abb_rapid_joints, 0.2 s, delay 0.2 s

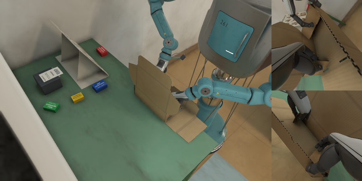R joints 75 38 -117 110 15 -51 89, 424 -119 59, 1 1 -100, 94 35 2, 61, tips 15 8 124, 21 85 125, 3 82 126. L joints 24 19 -47 93 18 -49 -26, 483 66 38, 42 18 -89, -42 91 -2, 0, tips 15 -39 124, 21 -50 125, 4 -52 124. Torso joints 411. Base. Camera 961 472 849, -37 -56 -74, -85 53 2
T_ROB_R: MoveAbsJ [74.8,37.8,-116.8,109.8,15.3,-51.2,89.2], vmax, fine, tool0;
T_ROB_R: g_MoveTo 61.0;
T_ROB_R: Set_thumb [15.4,7.6,124.3];
T_ROB_R: Set_index [21.0,85.0,125.4];
T_ROB_R: Set_middle [3.3,82.3,125.7];
T_ROB_L: MoveAbsJ [24.3,19.2,-47.1,92.5,18.5,-48.8,-26.0], vmax, fine, tool0;
T_ROB_L: g_MoveTo 0.0;
T_ROB_L: Set_thumb [14.8,-38.7,123.7];
T_ROB_L: Set_index [21.2,-50.0,125.0];
T_ROB_L: Set_middle [3.7,-51.6,124.2];
Set_torso [411.0];
Set_base [0.0,0.0,0.0];

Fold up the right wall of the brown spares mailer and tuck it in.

T_ROB_R: MoveAbsJ [73.2,42.4,-119.0,111.0,5.3,-42.9,83.6], vmax, fine, tool0;
T_ROB_R: g_MoveTo 62.3;
T_ROB_R: Set_thumb [15.1,8.3,124.3];
T_ROB_R: Set_index [21.0,85.2,125.4];
T_ROB_R: Set_middle [3.2,86.6,125.8];
T_ROB_L: MoveAbsJ [24.5,19.1,-47.5,91.4,19.2,-48.4,-26.5], vmax, fine, tool0;
T_ROB_L: Set_thumb [18.5,-65.0,111.2];
T_ROB_L: Set_index [18.4,-28.0,113.0];
T_ROB_L: Set_middle [4.0,-48.4,122.9];
